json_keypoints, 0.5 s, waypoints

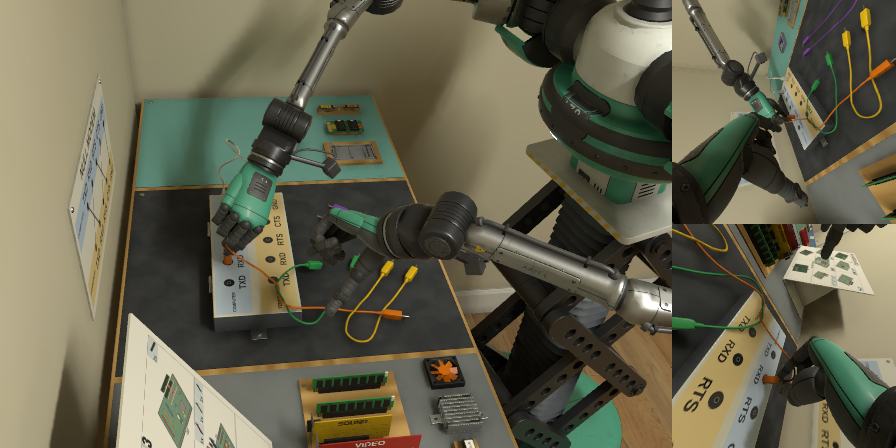R 644 -101 892, 47 -17 -86, 36 93 1, 0, tips 11 39 124, 16 54 125, 6 45 63, -11 43 56, -22 42 51. L 566 101 983, 64 -8 -76, 12 99 0, 71, tips 15 12 123, 15 -104 124, 6 -44 75, -10 -40 67, -22 -39 60. Base. Camera 842 733 1629, -33 -71 -63, -93 37 7
{"right": {"points": [587.1, -80.5, 995.6, 640.5, -110.3, 891.8, 647.6, -91.6, 892.1], "thumb": [11.3, 38.6, 123.5], "index": [16.4, 54.4, 125.2], "middle": [6.5, 45.1, 62.5], "ring": [-10.6, 42.6, 55.8], "little": [-22.3, 41.8, 50.6]}, "left": {"points": [488.5, 110.7, 1074.2, 571.3, 145.9, 982.7, 560.1, 55.9, 982.9], "thumb": [15.2, 11.9, 123.1], "index": [15.2, -104.0, 124.1], "middle": [6.1, -43.6, 74.6], "ring": [-10.0, -40.3, 66.5], "little": [-21.9, -38.9, 60.4]}, "base": [0.0, 0.0, 0.000]}

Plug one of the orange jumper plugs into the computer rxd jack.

{"right": {"points": [588.7, -79.8, 997.3, 637.2, -119.0, 893.1, 650.6, -84.0, 892.9], "thumb": [15.6, 22.8, 124.1], "index": [14.3, 70.3, 125.4], "middle": [6.5, 43.8, 70.3], "ring": [-10.3, 39.9, 66.0], "little": [-20.8, 38.7, 59.2]}, "left": {"points": [490.9, 110.0, 1073.1, 571.5, 129.8, 981.5, 564.1, 70.7, 981.6], "thumb": [15.4, -8.7, 124.8], "index": [15.2, -76.5, 125.4], "middle": [6.2, -43.4, 74.9], "ring": [-10.3, -40.3, 66.8], "little": [-21.9, -39.2, 60.2]}}
